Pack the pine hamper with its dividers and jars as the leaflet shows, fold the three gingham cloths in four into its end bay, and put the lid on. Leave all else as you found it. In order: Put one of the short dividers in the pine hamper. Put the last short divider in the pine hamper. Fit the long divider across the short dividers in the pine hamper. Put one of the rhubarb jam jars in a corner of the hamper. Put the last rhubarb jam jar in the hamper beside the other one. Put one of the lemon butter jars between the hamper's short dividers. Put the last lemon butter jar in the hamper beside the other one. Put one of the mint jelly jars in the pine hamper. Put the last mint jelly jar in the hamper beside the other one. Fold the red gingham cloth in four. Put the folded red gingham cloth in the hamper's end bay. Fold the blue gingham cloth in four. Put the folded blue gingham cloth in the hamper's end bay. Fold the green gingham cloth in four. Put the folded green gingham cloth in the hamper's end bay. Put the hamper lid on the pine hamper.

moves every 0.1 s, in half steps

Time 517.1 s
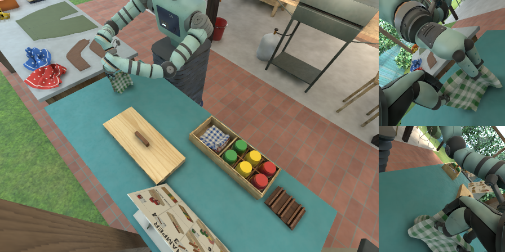C557 R410688468500600500572500431000t512534603i517546604m504546604e379665551 L396688453501600500573499431001t513465603i518453604m503451604e481662448

B500502500
B498508500
B497515500
L510496499500502502500 B496522500
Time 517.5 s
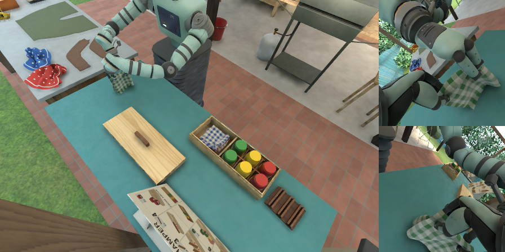C557 R412688467500600500572500431000t512534603i517546604m504546604e382665549 L399689452501600500573499431001t513465603i518453604m503451604e484662446

B494529500
B493535500
B492541500
B490547500
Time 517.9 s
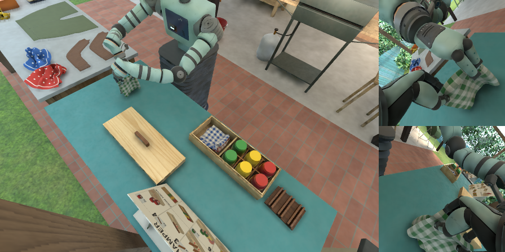C557 R426688458500600500572500431000t512534603i517546604m504546604e395665541 L412689444501600500572499431001t513465603i518453604m503451604e497662438

B489552500
B489556500
L504496499 B488560500
B487564500
